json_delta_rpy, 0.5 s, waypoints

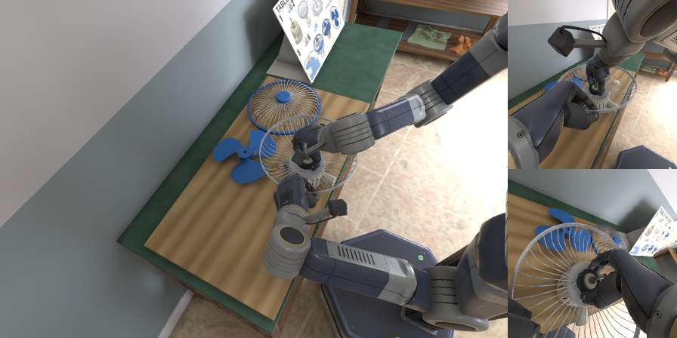R 416 -15 116, 0 0 -100, 83 -56 0, 48, tips 16 15 124, 24 78 126, 6 79 125, -10 40 58, -21 41 53. L 356 95 148, -27 -54 -80, -76 63 -17, 0, tips 15 -40 124, 16 -53 125, 7 -45 63, -11 -43 56, -22 -41 51. Base. Camera 270 418 757, 34 -44 -83, -87 -48 -10

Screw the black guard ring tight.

{"right": {"position": {"x": -0.6, "y": -0.8, "z": 0.5}, "rotation": {"roll": -0.1, "pitch": 0.1, "yaw": -0.1}, "grip": 0.36, "thumb": {"thumb_x": -0.8, "thumb_y": -0.1, "thumb_z": -0.1}, "index": {"index_x": 0.1, "index_y": -1.1, "index_z": 0.0}, "middle": {"middle_x": 0.0, "middle_y": -1.1, "middle_z": 0.0}, "ring": {"ring_x": -0.1, "ring_y": 0.4, "ring_z": -0.7}, "little": {"little_x": -0.3, "little_y": -0.1, "little_z": -0.7}}, "left": {"position": {"x": -0.5, "y": -0.3, "z": 0.4}, "thumb": {"thumb_x": 2.6, "thumb_y": -12.9, "thumb_z": -4.9}, "index": {"index_x": 3.1, "index_y": 14.8, "index_z": -6.1}, "middle": {"middle_x": 0.0, "middle_y": 0.0, "middle_z": -0.1}, "ring": {"ring_x": -0.2, "ring_y": -0.4, "ring_z": -0.3}, "little": {"little_x": 0.4, "little_y": 0.1, "little_z": 0.0}}}
